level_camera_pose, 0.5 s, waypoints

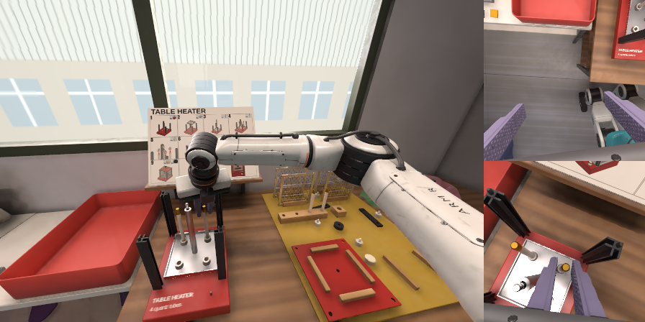R -119 349 404, -16 91 37, 92 0 40, 23. L -418 135 82, 0 100 0, 94 0 35, 128. Base. Head -21 24. Camera 529, 0 40 92, 100 0 0
R470587351484591537592500540023 L396534270500600500594500535128 B500500500 E500500

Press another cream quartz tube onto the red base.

R470579351484591537592500540023
